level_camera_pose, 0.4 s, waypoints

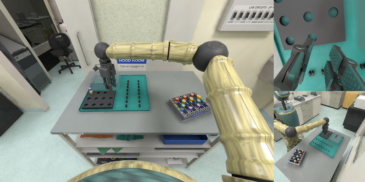R -174 433 541, 0 100 0, 42 0 91, 29. Head 11 42. Camera 554, 0 66 75, 100 0 0
R457608385500600500542500591029 E500500

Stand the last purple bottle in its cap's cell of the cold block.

R418611394499600500542500591029
